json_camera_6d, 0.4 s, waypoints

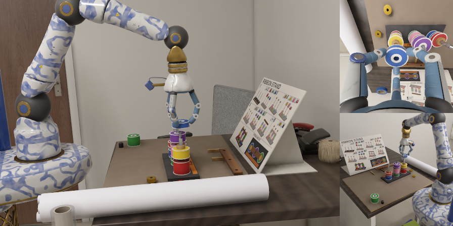R 33 22 1173, 6 98 20, 43 -20 88, 49, tips 0 -33 146, 28 16 146, -28 16 146. Base. Camera 449, -5 -98 -20
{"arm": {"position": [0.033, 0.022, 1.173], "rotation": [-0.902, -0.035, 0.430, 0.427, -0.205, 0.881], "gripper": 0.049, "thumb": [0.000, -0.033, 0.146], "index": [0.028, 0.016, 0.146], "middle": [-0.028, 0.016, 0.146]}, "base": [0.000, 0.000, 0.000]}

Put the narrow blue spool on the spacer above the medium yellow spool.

{"arm": {"position": [0.030, 0.030, 1.172], "rotation": [-0.902, -0.038, 0.431, 0.429, -0.196, 0.882], "gripper": 0.034, "thumb": [0.000, -0.022, 0.143], "index": [0.014, 0.008, 0.141], "middle": [-0.014, 0.008, 0.141]}, "base": [0.000, 0.000, 0.000]}
